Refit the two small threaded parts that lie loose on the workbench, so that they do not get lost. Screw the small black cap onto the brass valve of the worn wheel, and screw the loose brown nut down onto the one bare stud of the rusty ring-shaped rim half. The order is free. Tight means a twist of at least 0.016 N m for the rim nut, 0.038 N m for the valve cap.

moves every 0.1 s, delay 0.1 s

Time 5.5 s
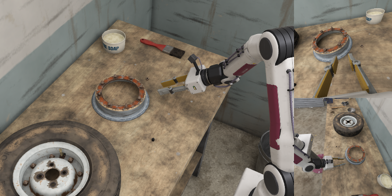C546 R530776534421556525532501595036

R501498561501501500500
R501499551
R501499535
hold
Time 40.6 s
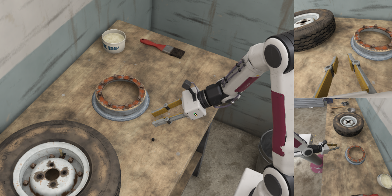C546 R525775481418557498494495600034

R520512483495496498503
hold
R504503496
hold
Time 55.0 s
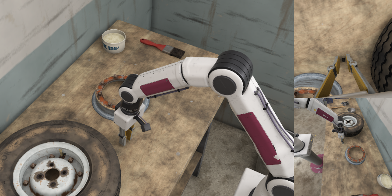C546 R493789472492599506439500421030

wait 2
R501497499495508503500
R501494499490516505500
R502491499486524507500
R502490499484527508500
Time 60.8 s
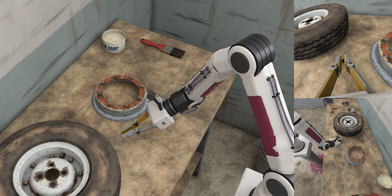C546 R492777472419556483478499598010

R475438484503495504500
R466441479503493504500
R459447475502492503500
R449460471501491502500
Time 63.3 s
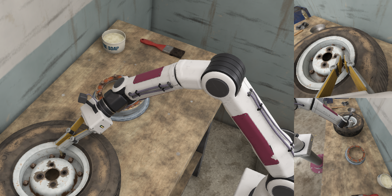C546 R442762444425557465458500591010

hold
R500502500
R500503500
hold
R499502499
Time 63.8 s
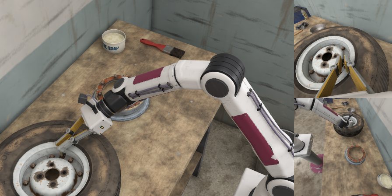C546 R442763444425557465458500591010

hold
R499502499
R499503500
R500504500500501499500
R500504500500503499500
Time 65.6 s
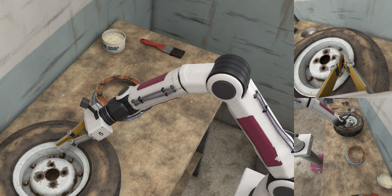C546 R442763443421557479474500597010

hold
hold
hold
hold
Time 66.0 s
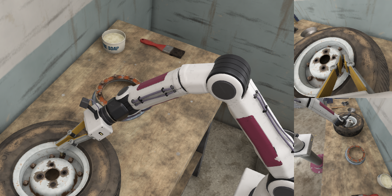C546 R442763443421557479474500597010

R499501500
R499502501
R500502501
R501502501
hold
R502501500
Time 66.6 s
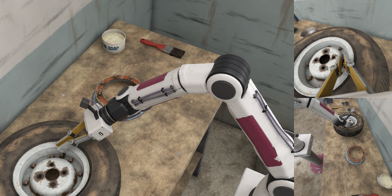C546 R442764443421557479474500597010

R501500499
R501500498
R500500498
hold
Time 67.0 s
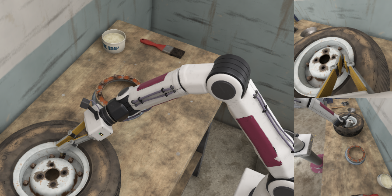C546 R442764443420557479474500597010

R499500499
hold
R499500500
R499500501
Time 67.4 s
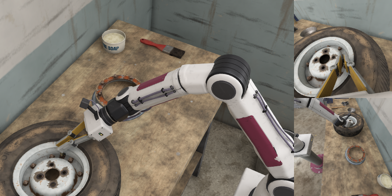C546 R442764443421557479474500597010

hold
R500501500
R500501499500503501500
R500501499500506500500
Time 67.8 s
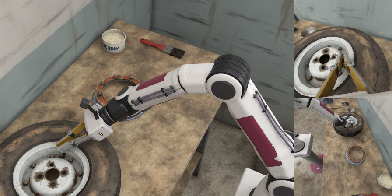C546 R442764443420557479475500597010

R500501499500508500500
R500501499500509500500
R500499499
R500498499
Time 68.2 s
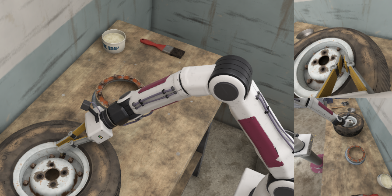C546 R442764443419557487484499599010

hold
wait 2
R500499500500500500510
R500500501500499500505
R501500502500492500500
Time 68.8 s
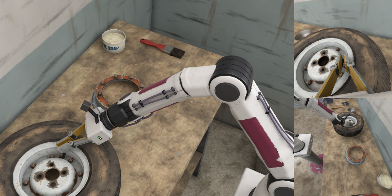C546 R442764443419557487484499599011

R503501504499485500500
R505502507499479500500
R505501508499477500500
R499501506500482500500
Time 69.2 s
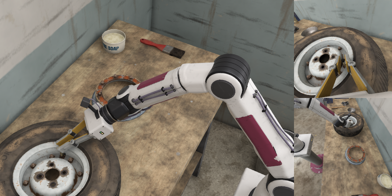C546 R443764445423557470463500593015

R490501502
R483502496
R480502492
R484501491
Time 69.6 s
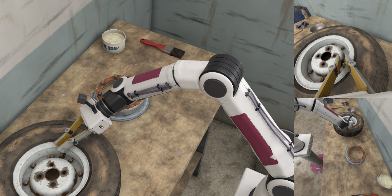C546 R440764443426557464457501590016

R494500491
R506500494
R514500498
R519499504
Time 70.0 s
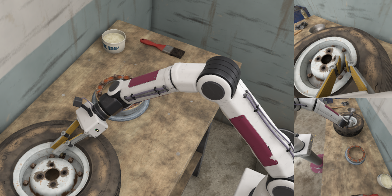C546 R440764442425557466458499591016

R519501508
R514501509
R505501510
R493500507
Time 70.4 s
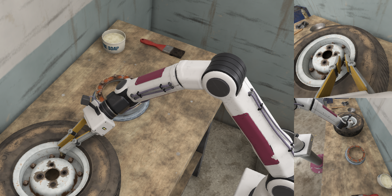C546 R444764445425557466458499591015

R485500502
R481500495
R480500493
R486500491500501500500
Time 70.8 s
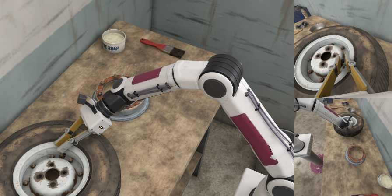C546 R440764443426557465457500590016

R495500491
R506500494
R514500498
R518500505
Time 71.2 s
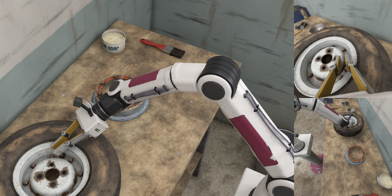C546 R441764442425557466458500591016

R519500507
R513501509
R505500510
R494500508
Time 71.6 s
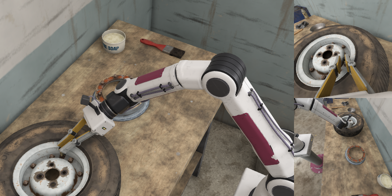C546 R444764444425557465458500591015

R486500502
R482500495
R480500492
R486500491
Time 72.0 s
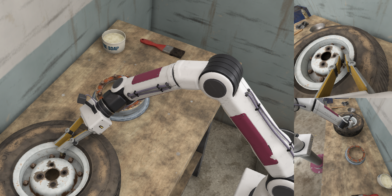C546 R439764443426557464457501590015

R495500491
R506500494
R514500498
R518500504
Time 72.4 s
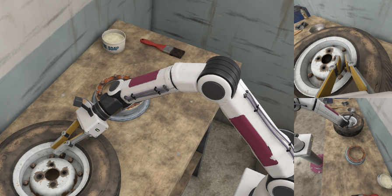C546 R440764442425557465458500591016

R518501507
R513502509
R505501510
R494500508
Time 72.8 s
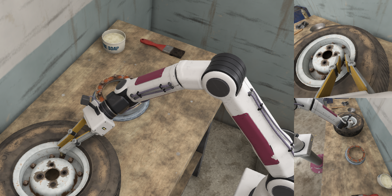C546 R444764444425557465458500591015

R486500502
R482500496
R481500492
R486501491
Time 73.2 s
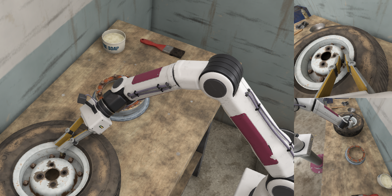C546 R440764443426557464457501590016

R496500491
R506500494
R513500498
R517500504
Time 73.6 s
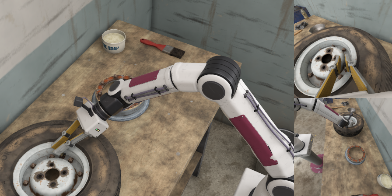C546 R440764442425557465458500591016

R518500507
R513501509
R504500510
R493500507
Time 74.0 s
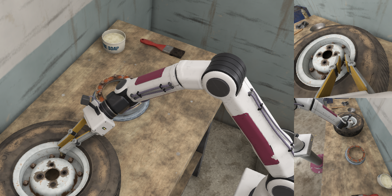C546 R444764445425557465458500591015

R486500502
R483500496
R482501493
R487500492
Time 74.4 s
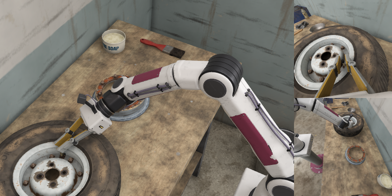C546 R440764443426557464457501590016

R496500491
R506500494
R513500497
R516500504
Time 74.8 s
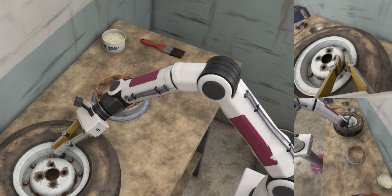C546 R440764442425557466458500591016

R517500506
R512501509
R504501510
R494501508
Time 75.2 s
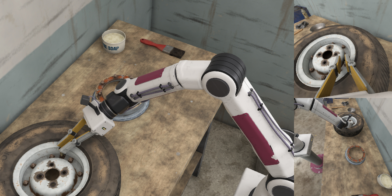C546 R444764444425557465458500591015

R487500502
R484500496
R482500493
R487500491
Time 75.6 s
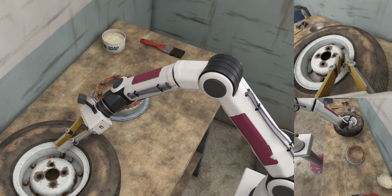C546 R440764444426557464457501590016

R496500491
R506500494
R513500498
R516500503
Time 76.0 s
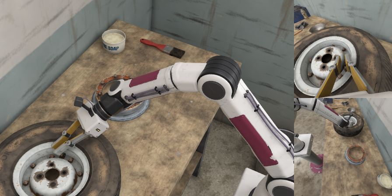C546 R441764442425557466458500591016

R517500505
R513500504
hold
hold
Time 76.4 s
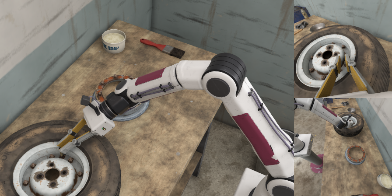C546 R444764443425557466458500591015

R501500500
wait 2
R498501505
R496501508
R491501507
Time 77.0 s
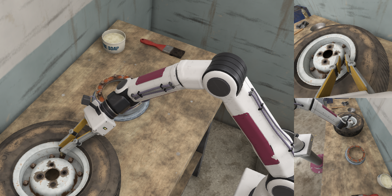C546 R444764445425557465458500591015

R487500502
R484500496
R483500493
R487500492
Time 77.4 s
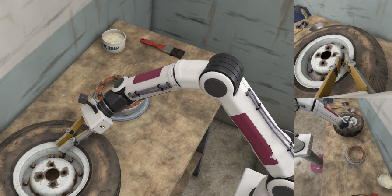C546 R441764444426557464457501590016

R496500491
R506500494
R512500497
R516499503
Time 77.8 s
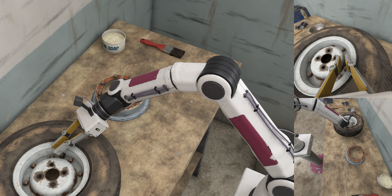C546 R440764442425557466458500591015

R516500506
R511501508
R504500509
R494500508
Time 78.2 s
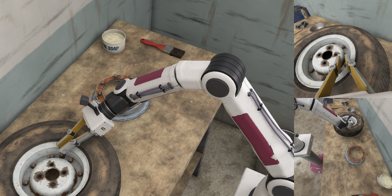C546 R444764444425557466458500591015

R488500503
R484500497
R484501493
R488501492
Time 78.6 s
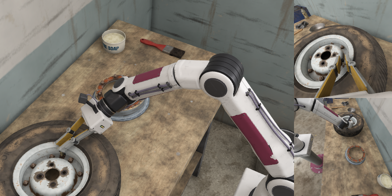C546 R440764444426557464457501590016

R496500491
R506500493
R512500497
R515500503
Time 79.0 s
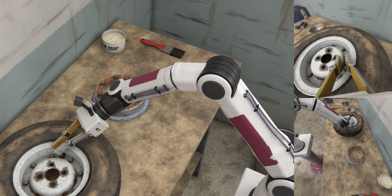C546 R440764442425557465458500591015

R516500506
R511501508
R503500509
R494500508
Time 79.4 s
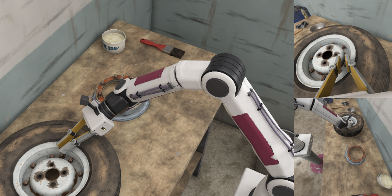C546 R444764444425557465458500591015

R488500503
R485500497
R484500493
R488500492
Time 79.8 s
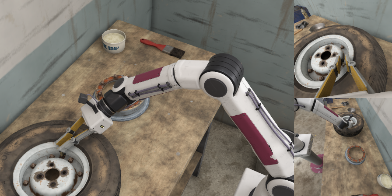C546 R441764444426557464457501590016

R496500491
R505500493
R512500497
R515500503
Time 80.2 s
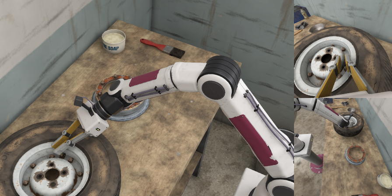C546 R440764442425557465458500591015

R515501506
R511502508
R503501510
R494500508
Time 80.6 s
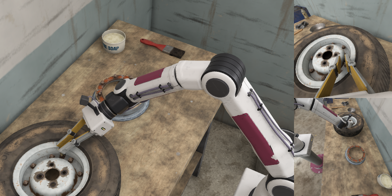C546 R444764444425557465458500591015

R488500503
R485500497
R484500493
R486500490
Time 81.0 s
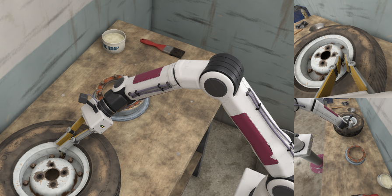C546 R442764445426557465457501590016

R492501490
R504501493
R511500497
R510500503
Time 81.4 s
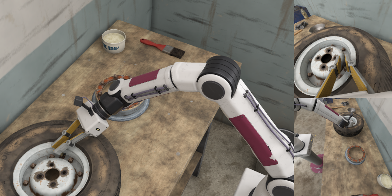C546 R440764442426557465458500591015

R507501506
R505502506
hold
R501501502
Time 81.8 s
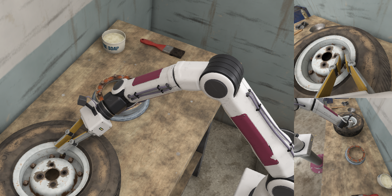C546 R442764443425557465458500591015

hold
R500500500500500500485
R500500500
hold
hold
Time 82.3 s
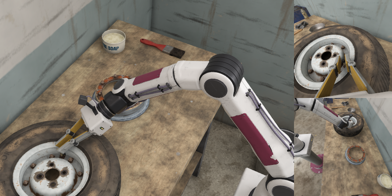C546 R442764444425557465458500591010

hold
R500500500500501500500
R500500500500503500500
R500500500501507500500
